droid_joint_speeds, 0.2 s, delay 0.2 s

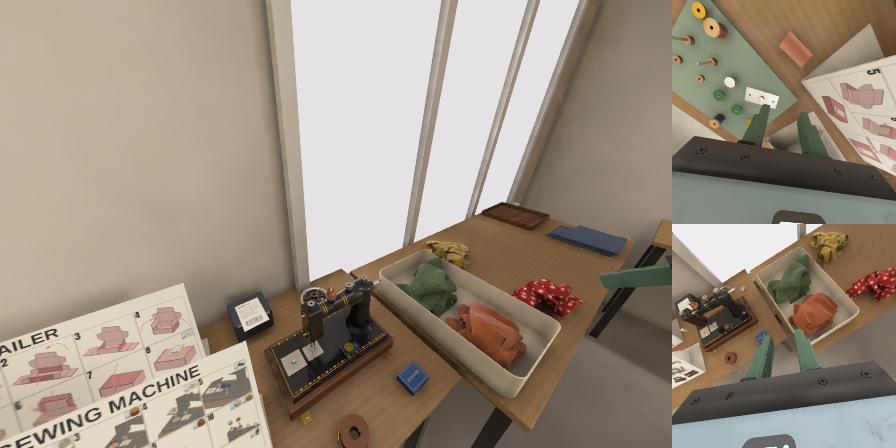R joints 132 96 -89 128 -86 77 22, 376 -409 1249, 66 17 -73, 24 -97 -1, 30. L joints 101 121 -99 105 -93 83 55, 150 665 993, 0 0 -100, 94 -33 0, 39. Torso joints 509. Base. Camera 115 2 1465, 89 2 -45, 2 -100 0

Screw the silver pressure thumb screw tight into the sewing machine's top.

[0.00, 0.00, 0.00, 0.00, 0.00, 0.00, 0.00, 0.73, 0.11, 0.36, -0.56, -0.18, -0.15, -0.47, 0.17, 0.64, 0.000, 0.000, 0.000, 0.00]
